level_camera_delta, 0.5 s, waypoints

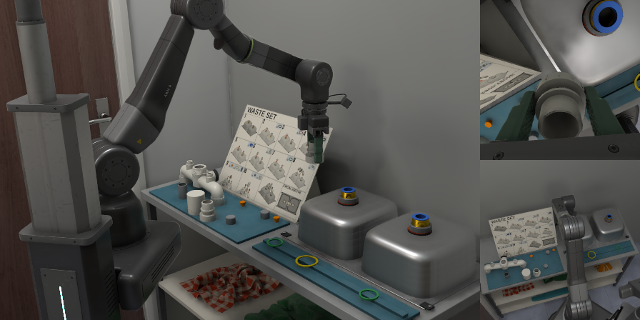R 181 550 1611, -1 100 0, 17 0 -98, 51. Base. Camera 781, -2 33 95, 100 5 0

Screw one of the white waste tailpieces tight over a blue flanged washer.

R582558446500497499491
